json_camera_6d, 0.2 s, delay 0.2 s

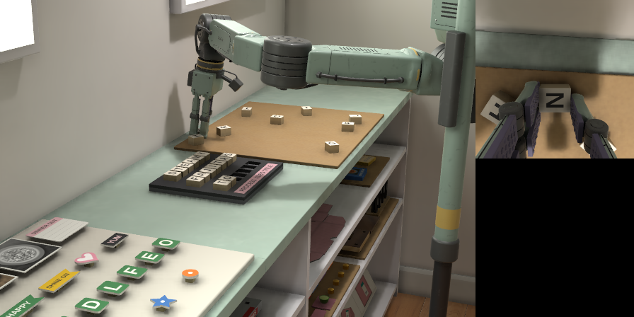R -88 -76 1941, -14 93 35, 32 -29 90, 29. Base. Camera 547, 0 -95 -30
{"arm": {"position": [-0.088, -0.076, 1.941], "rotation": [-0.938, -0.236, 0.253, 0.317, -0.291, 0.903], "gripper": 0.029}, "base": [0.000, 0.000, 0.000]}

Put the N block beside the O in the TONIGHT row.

{"arm": {"position": [-0.084, -0.102, 1.920], "rotation": [-0.953, -0.215, 0.212, 0.271, -0.299, 0.915], "gripper": 0.000}, "base": [0.000, 0.000, 0.000]}
